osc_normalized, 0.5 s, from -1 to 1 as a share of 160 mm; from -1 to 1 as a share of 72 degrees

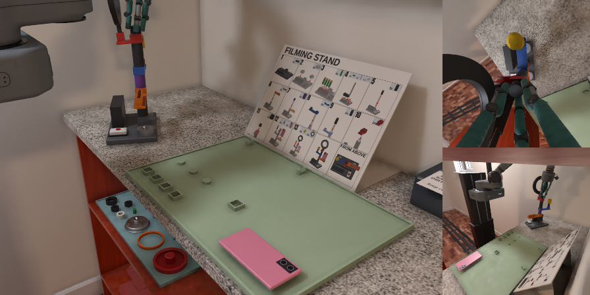R 487 324 1206, -19 6 -98, 97 17 -18, 31. Camera -2 -810 1386, 52 74 -43, 82 -57 -1

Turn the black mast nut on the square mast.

[-0.002, -0.003, -0.072, 0.000, 0.002, -0.258, 0.65]
